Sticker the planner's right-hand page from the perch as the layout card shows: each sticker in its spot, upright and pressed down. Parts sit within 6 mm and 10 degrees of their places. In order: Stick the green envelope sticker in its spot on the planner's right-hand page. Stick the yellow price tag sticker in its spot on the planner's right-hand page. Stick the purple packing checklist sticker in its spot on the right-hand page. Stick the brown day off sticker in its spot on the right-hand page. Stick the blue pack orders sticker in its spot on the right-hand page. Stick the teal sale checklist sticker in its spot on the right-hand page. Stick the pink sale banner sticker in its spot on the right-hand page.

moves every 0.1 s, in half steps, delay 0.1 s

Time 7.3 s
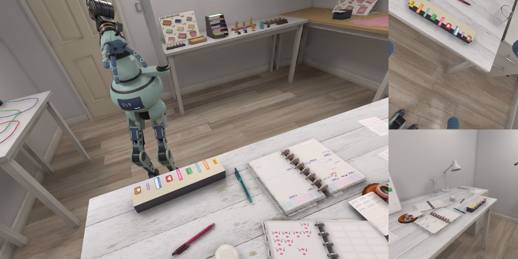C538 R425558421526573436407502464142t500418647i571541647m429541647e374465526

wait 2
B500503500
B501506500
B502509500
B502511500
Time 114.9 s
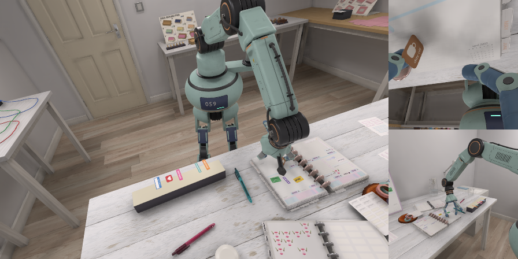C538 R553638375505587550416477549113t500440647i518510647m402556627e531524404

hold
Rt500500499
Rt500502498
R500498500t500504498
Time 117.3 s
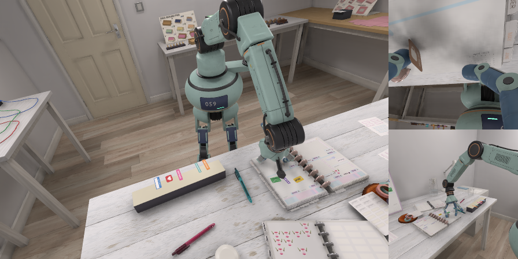C538 R552640374509585551413481546113t500440647i518510647m402556627e530527403

R500476500
R500452500500498500500
R504438501497490495500
R508438500494480489500
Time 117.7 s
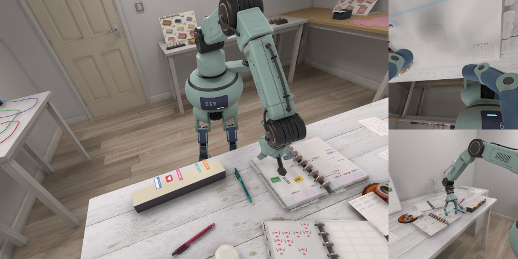C538 R552635374508586551413482545113t500440647i518510647m402556627e529523404

R516460500492464480500
R520488500490448473500
R523500499486442470500
R523500497486440470500
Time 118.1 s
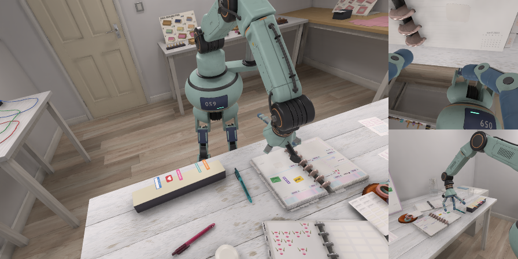C538 R555627374507588548402497521113t500440647i518510647m402556627e530516408

R523500499486440472500
R523502499486440472500
R525502499488440473500
R523502499487438475500
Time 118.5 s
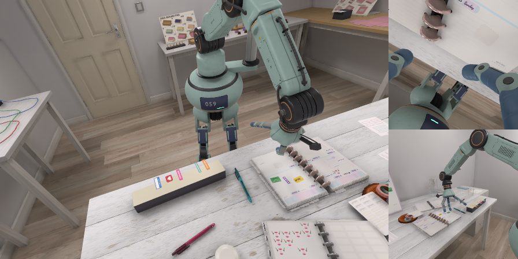C538 R561627374506591541405518475113t500440647i518510647m402556627e533513410

R523500499485438474500
R523500499485438476500
R523500499487438477500
R523502499488438479500
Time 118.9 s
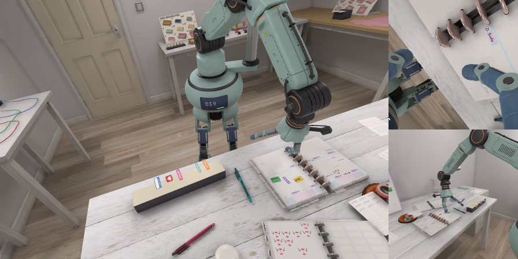C538 R566627373506594534432528432113t500440647i518510647m402556627e536511412

R523502499486438479500
R525500499486434479500
R523500499486436481500
R523502499485436482500
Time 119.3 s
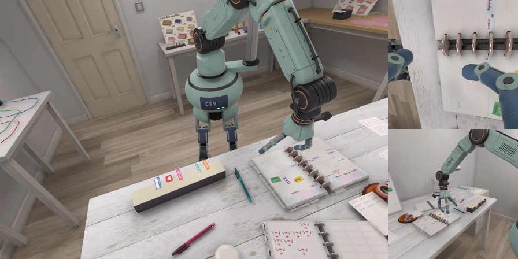C538 R571627373506596527477528407113t500440647i518510647m402556627e539509414

R523502499485436482500
R523500499487436483500
R524500501487434485500
R522502501487436487500
